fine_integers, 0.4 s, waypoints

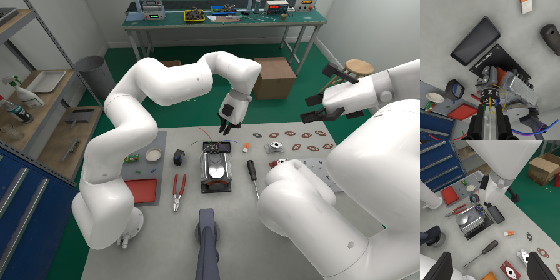R 271 -327 420, 30 65 -70, 83 -53 -14, 89. L 375 -98 214, -30 31 -90, -71 -70 0, 15. Camera -88 -4 797, 57 -3 -82, -6 -100 0
27104,-32716,41969,-22437,-11388,-8349,8899,37454,-9784,21424,-26837,11237,6078,1467

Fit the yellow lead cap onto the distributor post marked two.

27103,-32715,41975,-22439,-11388,-8350,8900,38139,-10522,25713,-27531,11518,4337,4500
